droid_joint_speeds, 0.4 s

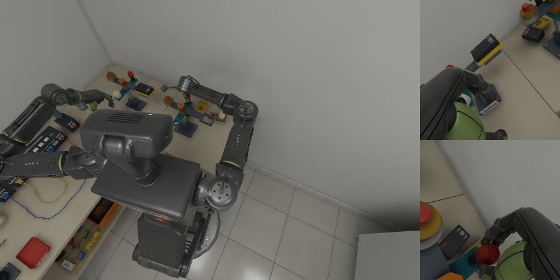R joints 92 7 -93 82 60 -69 62, 547 91 212, 0 -2 -100, 94 34 0, 22, tips 15 27 124, 24 64 125, 6 64 125, -10 42 56, -22 42 51. L joints 83 114 -67 129 102 -64 3, 308 409 297, 1 -1 -100, -97 26 -1, 45, tips 15 -16 124, 24 -77 125, 6 -77 125, -10 -40 66, -22 -39 59. Torso joints 452. Base. Camera -96 -225 1017, 46 14 -88, 27 -96 -1

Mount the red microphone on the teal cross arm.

[0.00, 0.00, 0.00, 0.00, 0.00, 0.00, 0.00, 0.61, -0.003, -0.062, 0.014, 0.004, 0.048, 0.008, 0.000, 0.043, 0.008, 0.001, -0.002, 0.003, -0.001, -0.003, 0.003, 0.00, 0.00, 0.00, 0.00, 0.00, 0.00, 0.00, 0.53, 0.000, 0.000, 0.000, 0.000, 0.000, 0.000, 0.000, 0.000, 0.000, 0.000, 0.000, 0.000, 0.000, 0.000, 0.000, 0.000, 0.000, 0.000, 0.000]
